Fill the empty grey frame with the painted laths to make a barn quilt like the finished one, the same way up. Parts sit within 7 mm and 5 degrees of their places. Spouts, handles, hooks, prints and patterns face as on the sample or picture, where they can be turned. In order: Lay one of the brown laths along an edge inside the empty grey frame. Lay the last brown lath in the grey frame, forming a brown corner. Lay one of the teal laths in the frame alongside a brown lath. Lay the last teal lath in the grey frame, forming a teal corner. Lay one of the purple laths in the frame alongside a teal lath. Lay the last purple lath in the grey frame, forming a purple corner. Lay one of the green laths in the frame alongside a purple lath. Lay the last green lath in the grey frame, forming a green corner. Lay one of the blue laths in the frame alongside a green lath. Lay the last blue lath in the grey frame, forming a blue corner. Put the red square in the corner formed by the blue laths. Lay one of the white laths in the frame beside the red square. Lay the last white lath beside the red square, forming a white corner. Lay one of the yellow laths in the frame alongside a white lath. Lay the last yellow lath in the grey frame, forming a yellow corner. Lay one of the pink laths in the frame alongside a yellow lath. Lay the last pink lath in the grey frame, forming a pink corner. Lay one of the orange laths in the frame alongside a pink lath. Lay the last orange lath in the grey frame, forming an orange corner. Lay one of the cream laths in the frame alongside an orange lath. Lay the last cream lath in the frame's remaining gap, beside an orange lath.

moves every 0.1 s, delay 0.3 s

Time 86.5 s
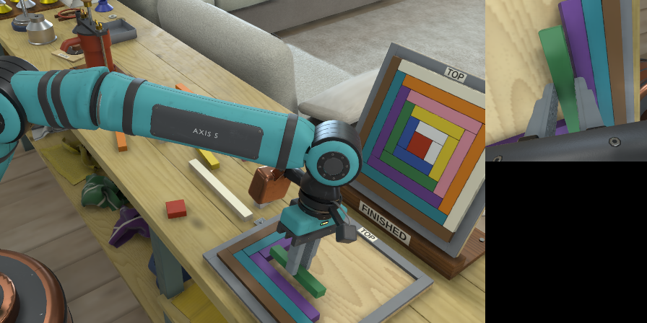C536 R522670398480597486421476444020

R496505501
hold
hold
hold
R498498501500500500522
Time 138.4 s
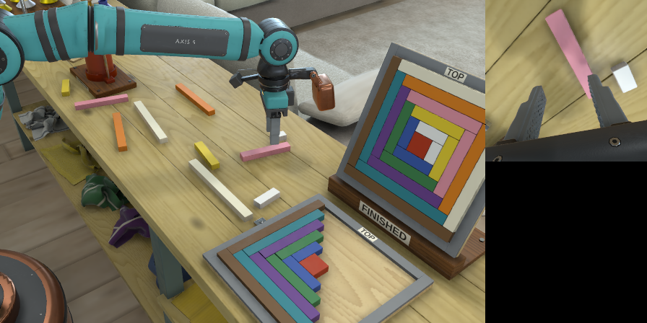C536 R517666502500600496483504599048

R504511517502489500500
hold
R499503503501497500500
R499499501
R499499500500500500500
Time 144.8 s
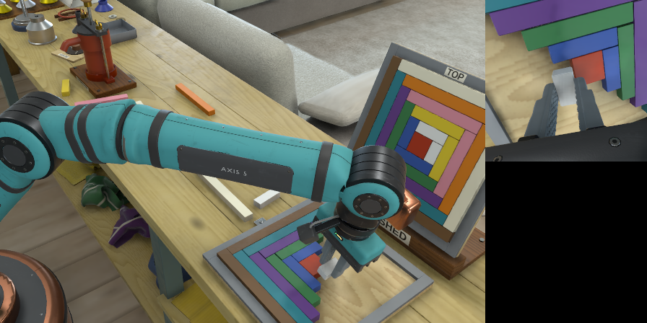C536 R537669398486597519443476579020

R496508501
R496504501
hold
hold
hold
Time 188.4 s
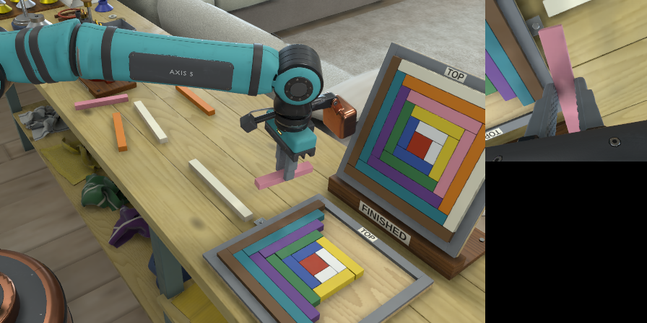C536 R521657447495599510454489588020

R524502436502496502500
R525504437502496502500
R525507438502496502500
R524510440503497502500
R523513445503497502500
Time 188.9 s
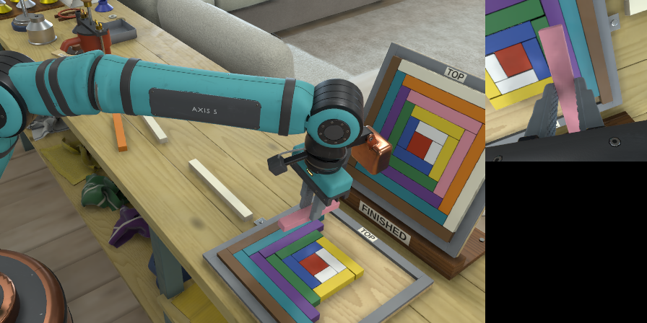C536 R531658419492599514449484585020

R520516454503496501500
R516519463502496501500
R510518475502497501500
R505516484501498501500
R502510493
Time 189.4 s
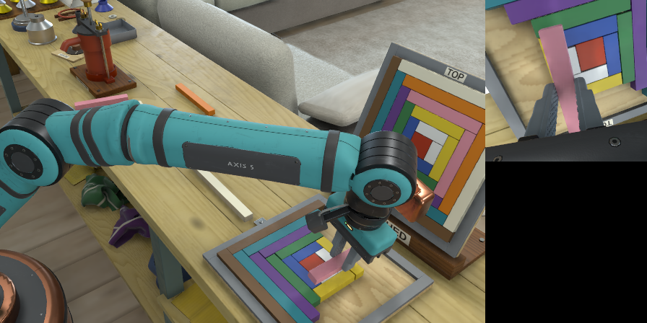C536 R541664395488598518445478581020

R500503498
hold
hold
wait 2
R498498501
hold
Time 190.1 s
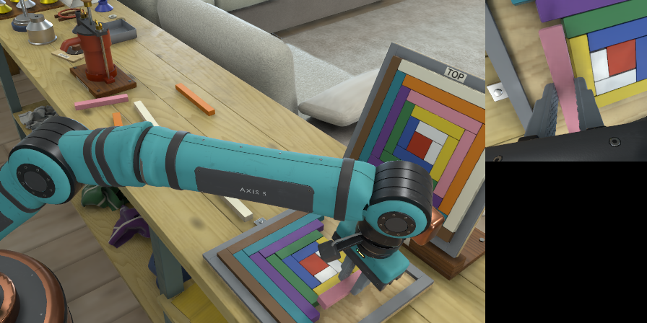C536 R544669389486597519443477579020

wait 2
R498504501
R498510501499500499500
R497514501
R496512501
R495508501
R496504501
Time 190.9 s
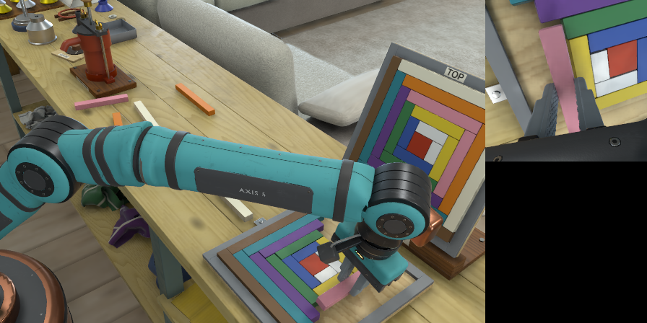C536 R543671389487597519443477579020

hold
hold
R498499500
hold
hold
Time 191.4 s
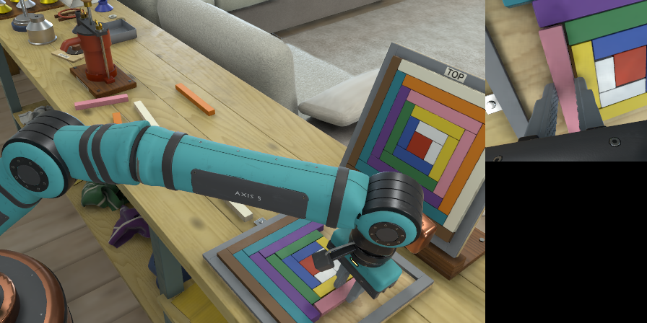C536 R542675390487598518443478579020

R499498500499500500511
hold
hold
hold
R498498501
R497499503
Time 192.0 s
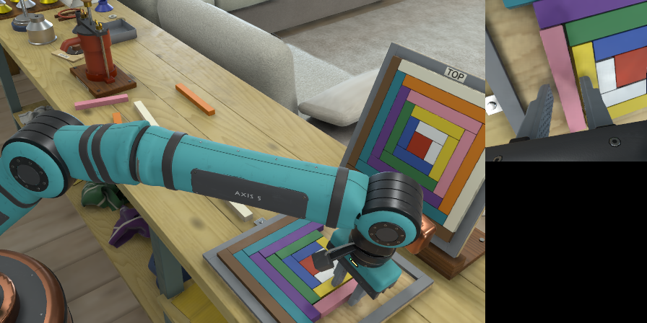C536 R542675389487598517443478579031

R495498505
R496498505
hold
hold
hold
R500496499500500499511
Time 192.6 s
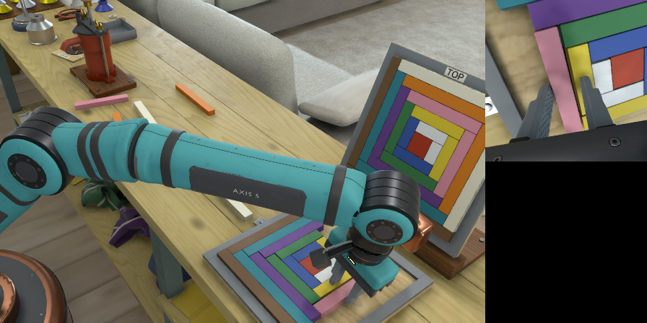C536 R541675391487598517443478579031

R501493497
R501488497
R499483499
R494478506
R487477514500501500500
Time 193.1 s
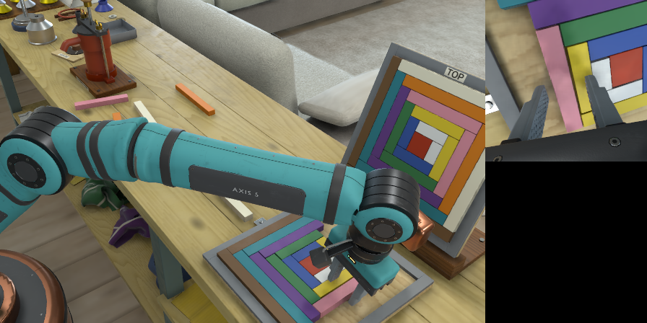C536 R542674390488598517443479579042

R477479525499502499500
R468483535
R460488544498502499500
R455492550499502499500
R453496553499503499500
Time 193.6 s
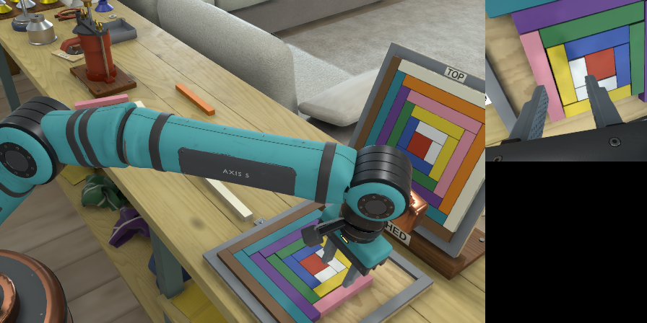C536 R536666397489598517444480580042

R452497553499503499500
R452498553498502499500
R452498553498502499500
R452498553499502499500
R452498553499503499500
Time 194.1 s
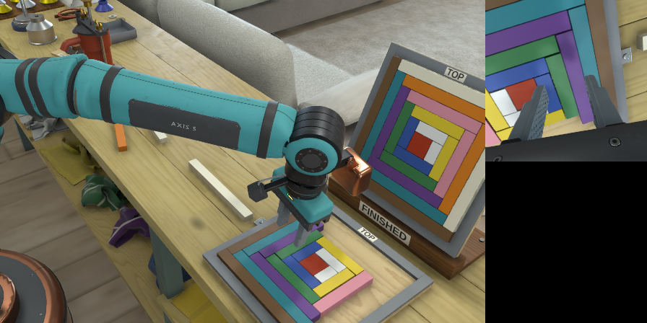C536 R518664417490598515447482583042

R452498553499503499500
R452498553499502499500
R452499553499502499500
R452499553499502499500
R452499553499502499500
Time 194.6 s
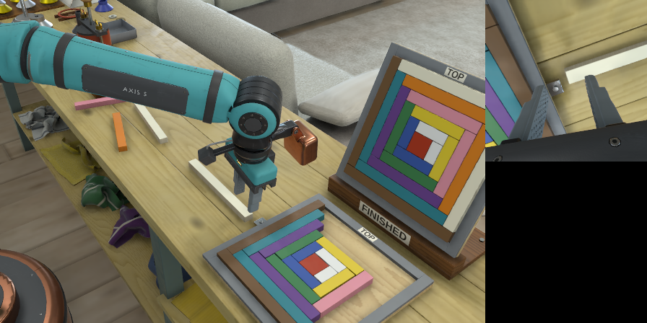C536 R496664442492599513450485585042

R452498553499502499500
R452498553499503499500
R453498553499503499500
R452499553499503500500
R452499553499502500500
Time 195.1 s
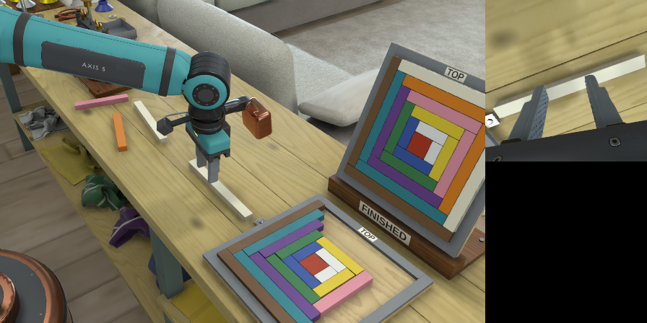C536 R475664465495599511452488587042

R452499553498502500500
R452498553498502499500
R453498553499502499500
R453498553499502499500
R453499553499502499500
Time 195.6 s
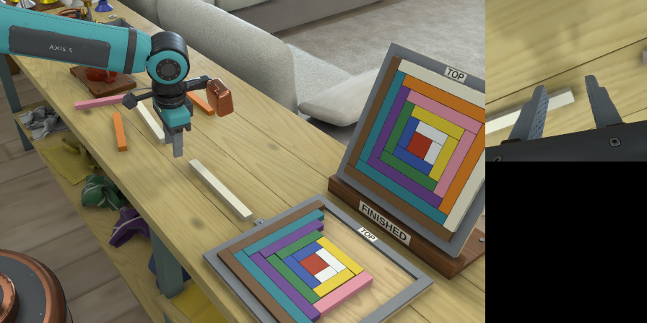C536 R455664488496600508455491589042

R452499553499503499500
R452499553
R452499553499503500500
R453499553
R453499553499503500500
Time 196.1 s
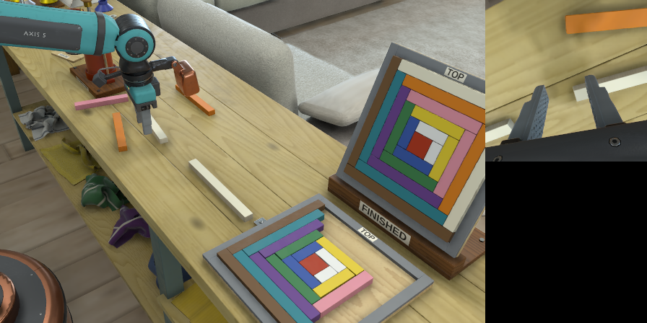C536 R435664511498600505459494591042

R453499553
R453501553499502499500
R453503553499502500500
R453505553499503500500
R455507550499503500500
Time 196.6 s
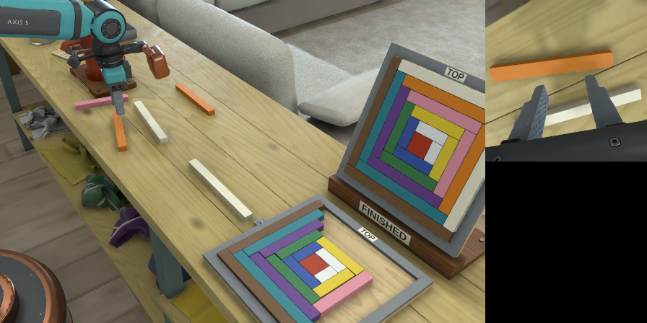C536 R416665532499600503462496592042

R458509547
R465511539499502500500
R472513532499502500500
R481513522
R488512513500501500500
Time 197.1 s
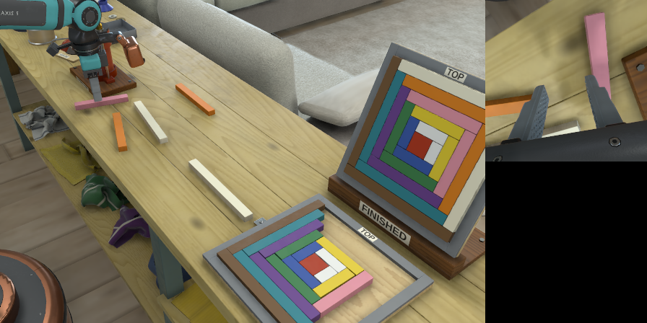C536 R395668555500600501465499594042

R494507506
hold
hold
hold
hold
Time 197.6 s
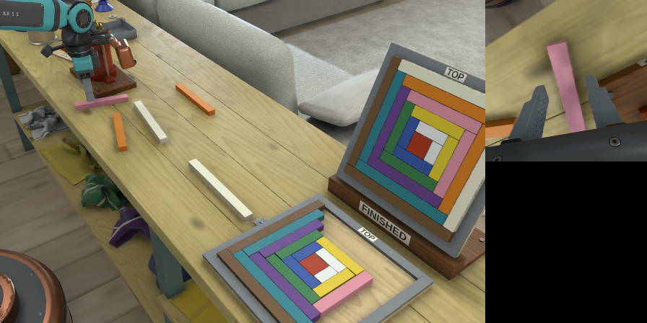C536 R390673561500600500466500594042

R499499499
R499499498
R500500498
R500499498
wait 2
R500505498500501500500
R500511498
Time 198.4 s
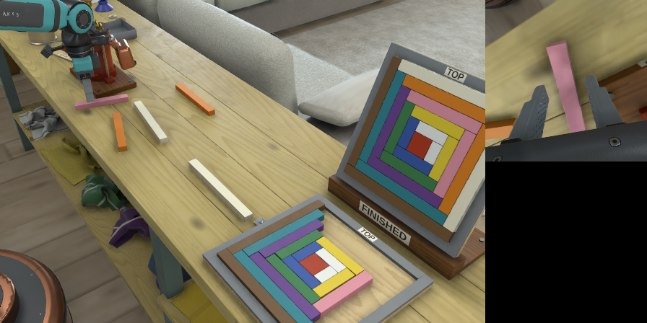C536 R390673561500600500466500594042

R500513498
R500511499
hold
R499502499
hold
hold
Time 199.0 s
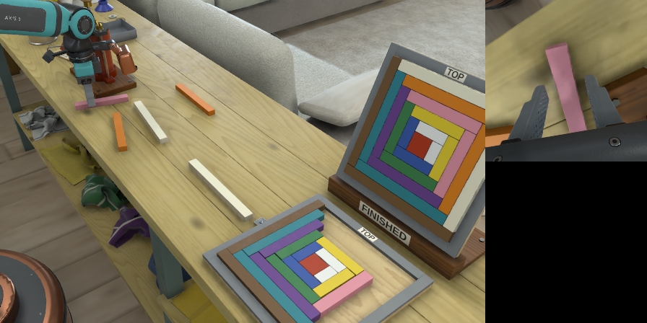C536 R390678561500600500467500595042

hold
R500498499500500500460
R500498499500500500460
R500499499500500500460
hold
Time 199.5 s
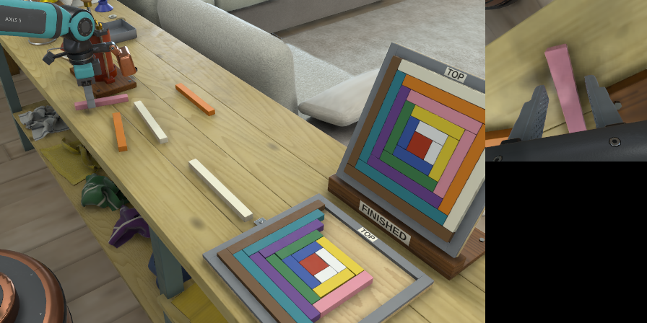C536 R390678561500600500467500595042

R500497499
R499489499
R500479498
R505471494500502499500
R513469487499504499500
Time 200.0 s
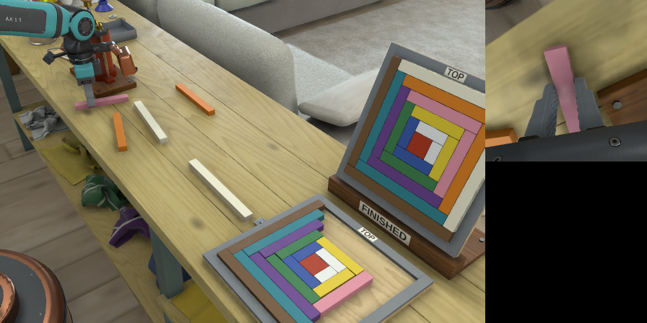C536 R390678561500600500467500594021

R524473477499508500500
R534478469498510500500
R542485461498511499500
R547490456497511499500
R549495453497511499500
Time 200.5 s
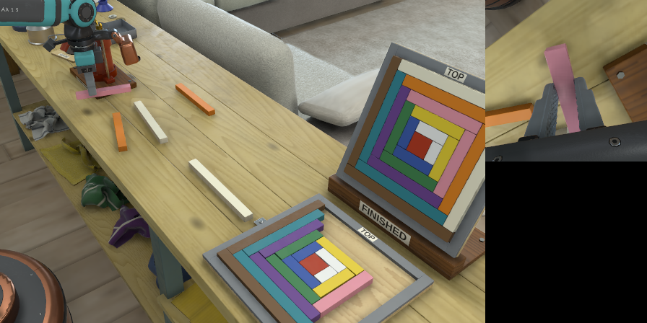C536 R395667556500600499473501596020

R551498452497511499500
R551499452497511499500
R551499452497511499500
R550499452497511499500
R551499453497511499500
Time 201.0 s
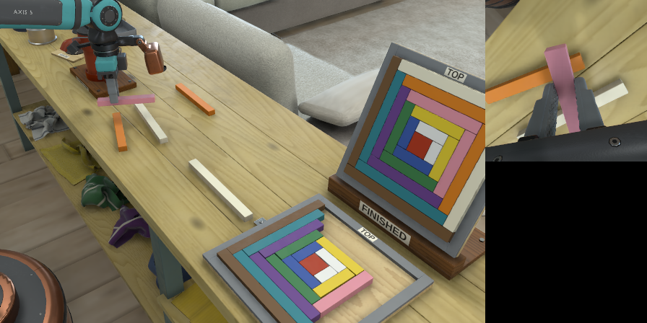C536 R418664535500600496491504600020

R551499453497511500500
R551499453497511500500
R551499453497511500500
R550499452497511499500
R550499452496511500500
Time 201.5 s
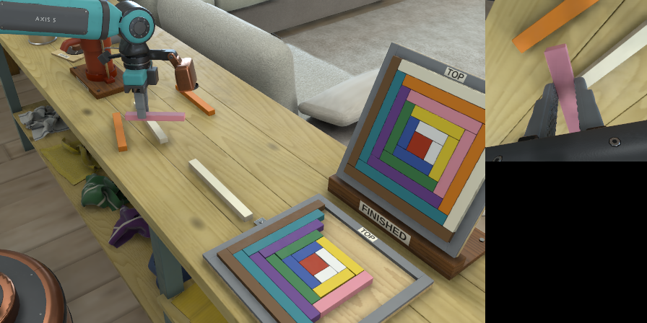C536 R438663517499600492506508600020

R550500452496511500500
R551500453497511500500
R551500454497511500500
R550499453497511500500
R550499453497511500500
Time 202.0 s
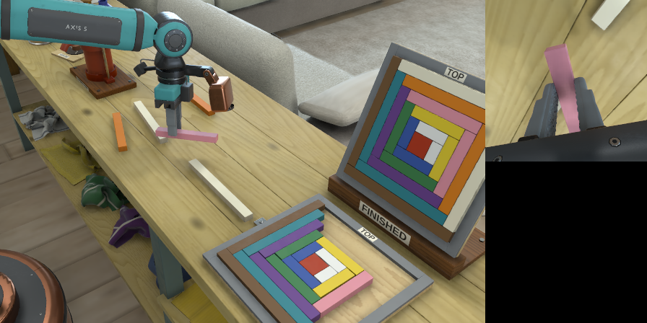C536 R463663495496599488525512596020

R550499453497511500500
R550499454497511500500
R550500454497511501500
R550499454497511501500
R550499454497511501500
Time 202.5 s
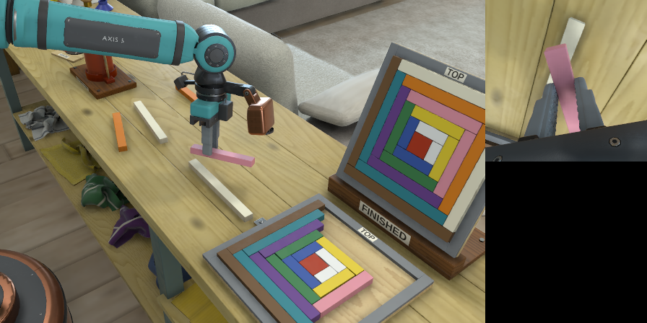C536 R485663475493599486540516590020

R549499454497511501500
R549499454498511501500
R548499454498511501500
R549499455498511501500
R549500455497511501500
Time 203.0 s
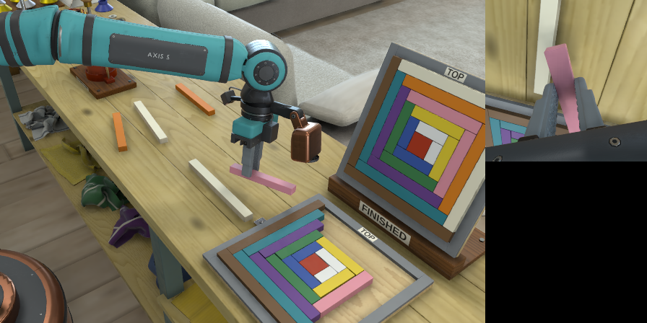C536 R505663457489598484553519582020

R549501455497511501500
R548503455498511501500
R546504457498511501500
R542506460498511501500
R535508467498511502500
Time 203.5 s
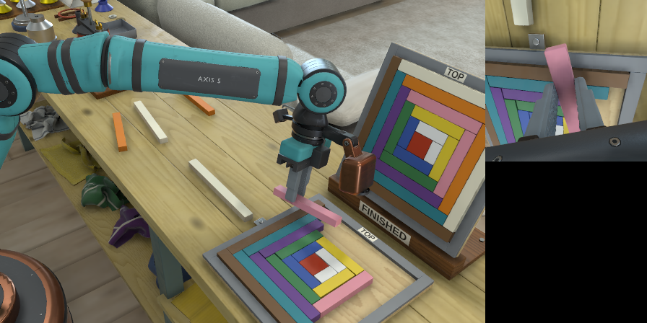C536 R529664435484597484567523571020

R528508473498510502500
R518508482499508501500
R511507489499506501500
hold
R501501498
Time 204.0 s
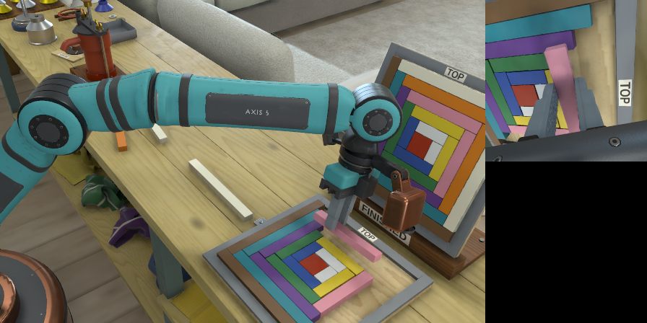C536 R544668421479596485577526559020

hold
R499498500
hold
hold
hold
R498498501
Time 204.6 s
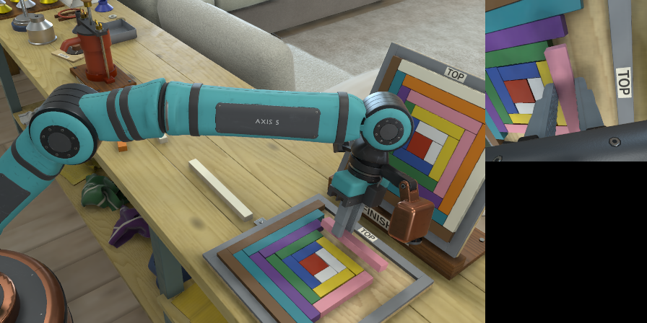C536 R545669420478596485578527556020

R498497502
hold
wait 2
R498505500501501498500
R498511500502501496500
R497514500
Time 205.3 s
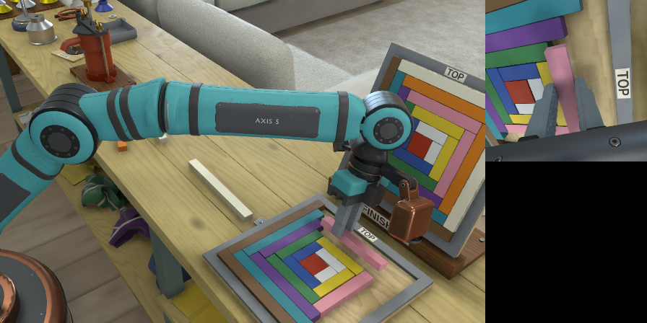C536 R545669420478596485578527556020

R496512501
R496508501
R496504501
R496501500
hold
